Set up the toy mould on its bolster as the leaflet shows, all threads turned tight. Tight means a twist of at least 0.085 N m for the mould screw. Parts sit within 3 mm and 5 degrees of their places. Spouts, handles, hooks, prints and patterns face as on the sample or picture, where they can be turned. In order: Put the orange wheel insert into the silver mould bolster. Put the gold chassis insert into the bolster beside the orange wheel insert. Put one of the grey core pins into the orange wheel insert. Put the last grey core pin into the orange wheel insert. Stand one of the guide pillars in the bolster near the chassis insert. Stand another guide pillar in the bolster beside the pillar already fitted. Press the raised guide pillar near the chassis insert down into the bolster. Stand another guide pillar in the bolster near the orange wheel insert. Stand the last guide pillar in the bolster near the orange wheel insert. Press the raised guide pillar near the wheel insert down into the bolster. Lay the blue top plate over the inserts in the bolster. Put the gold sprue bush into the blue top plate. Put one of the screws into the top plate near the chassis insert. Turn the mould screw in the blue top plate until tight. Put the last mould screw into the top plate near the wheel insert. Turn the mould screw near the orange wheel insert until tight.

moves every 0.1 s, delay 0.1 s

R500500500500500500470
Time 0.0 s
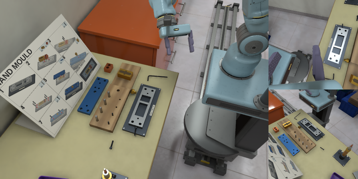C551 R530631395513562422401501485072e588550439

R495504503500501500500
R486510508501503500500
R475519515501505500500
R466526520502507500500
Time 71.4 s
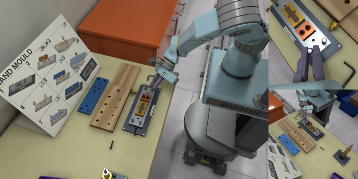C551 R516681399444569453435500576008e566582378

R500508500
R500509500
R500511500
R500512500
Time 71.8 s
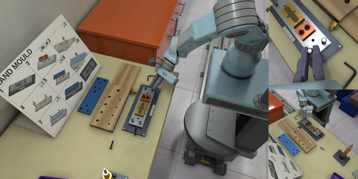C551 R516682399444567452435500576008e564583378

R499501500500500500500
R500500500502500499500
hold
R500500500
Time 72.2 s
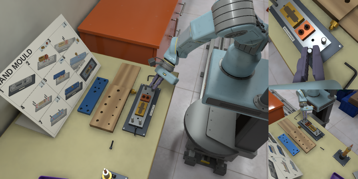C551 R516682399444568453435499576008e565583378

hold
hold
R500500500500500500510
R500500500501500499508
hold
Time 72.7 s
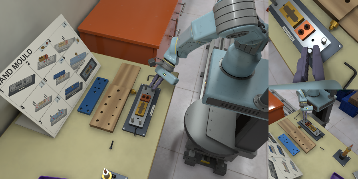C551 R516682399444568453436499576014e565583378

R500500500
hold
R500498500
R499495501
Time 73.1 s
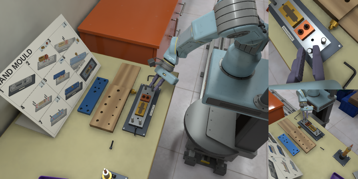C551 R516682399444569454436499576016e566582378

R499489501
R500483501
R500485500
hold
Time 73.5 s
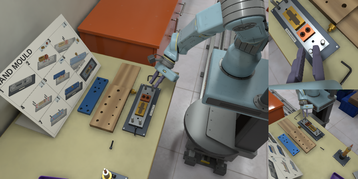C551 R516676400444569454435499576016e570577380

hold
hold
R501500499
R503500495
R506501492
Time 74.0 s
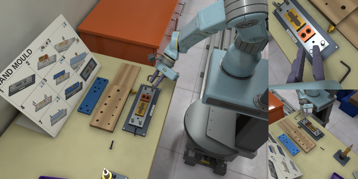C551 R516676399444569454436499576016e571576380

R505503494
R501505498
R500508499
R500511499
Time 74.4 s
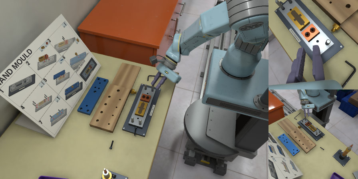C551 R517677397444569454436499576016e571577378

R500515498
R500520498
R500522498
R501524499
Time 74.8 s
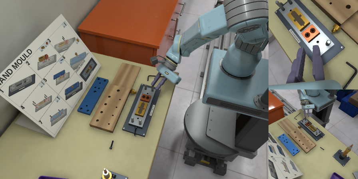C551 R517679397442567453436499577016e569580377

R501520499
R501518499
R501514500
R500508501
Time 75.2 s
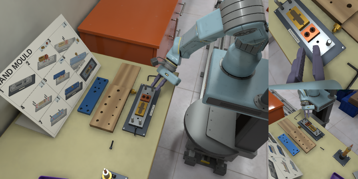C551 R517679397442566452436499577016e568580377

R500501501e504498498
R500495501
R500494501
hold
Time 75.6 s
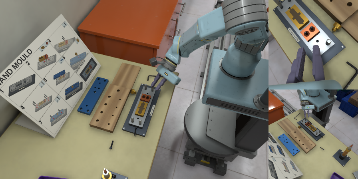C551 R517678397444569453435499576016e571578378

hold
hold
R490500500501497500540
R477501500501495499540
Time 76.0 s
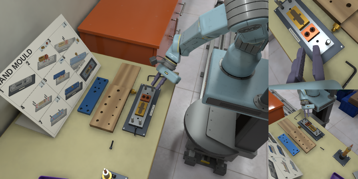C551 R517678397445569454435499576016e570578378

R464501501502493498540
R457502501502491498540
R452503501503490498500e475517509
R451504501503490498500e474520508
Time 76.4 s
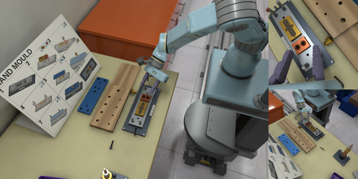C551 R501678397452572449427499568057e561583382

R452505500503490498500e473521510
R452506501503490498500e471524512
R452507501503490498500e471527512
R452506501502491499500e471529514
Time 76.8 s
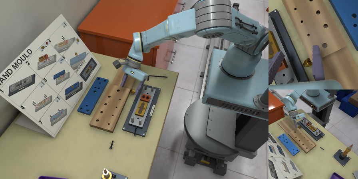C551 R480681398463576447417498556064e549593387

R452507501502491499500
R452508501503490498500
R454509501503490498500
R456509501502491499500
